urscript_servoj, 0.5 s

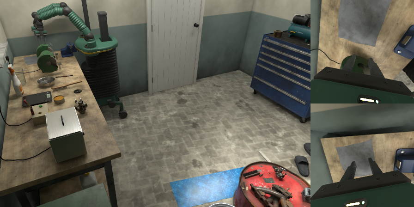R joints -5 29 -1 79 4 65 -99, 578 -146 815, 11 6 -99, -97 -21 -12, 46. L joints -26 29 -5 80 -9 70 127, 538 54 814, 9 16 -98, -97 -21 -12, 46. Torso joints 663. Base. Camera 348 2728 1621, -32 -77 -55, -92 39 0
servoj([-0.0912, 0.5074, -0.0222, 1.3829, 0.0664, 1.1337, -1.7357]) # right
rq_move(148) # right
servoj([-0.4498, 0.5091, -0.0900, 1.3940, -0.1497, 1.2141, 2.2133]) # left
rq_move(148) # left
set_torso([0.663])
set_base([0.000, 0.000, 0.0000])

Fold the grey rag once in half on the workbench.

servoj([-0.0873, 0.8396, -0.0274, 1.1127, 0.0324, 1.1482, -1.7227]) # right
servoj([-0.3707, 0.8192, -0.0651, 1.1604, -0.0692, 1.1818, 2.1349]) # left
